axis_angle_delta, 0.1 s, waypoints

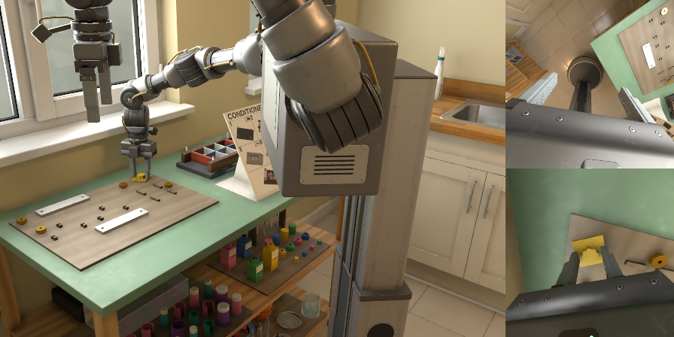R 490 -637 28, 0 0 -100, -96 29 0, 39. L 456 34 452, 0 0 -100, 0 -100 0, 110. Base. Camera 261 920 693, -9 -92 -38, -100 9 2

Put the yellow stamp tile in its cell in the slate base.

right position: 0.0 -0.1 0.0; rotation: 0.17 0.25 0.95 0.6; gripper: 0.0
left position: 0.0 0.0 0.0
base: 0.0 0.0 0.0
